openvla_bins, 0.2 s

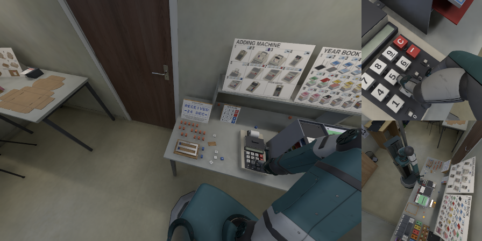R 466 290 776, -43 22 88, 85 42 31, 0, tips 53 50 115, 20 47 121, 5 37 105. Base. Camera 850, 0 -59 -81

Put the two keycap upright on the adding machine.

128 128 128 128 128 128 0 130 124 129 128 128 128 128 128 128 128 128 128
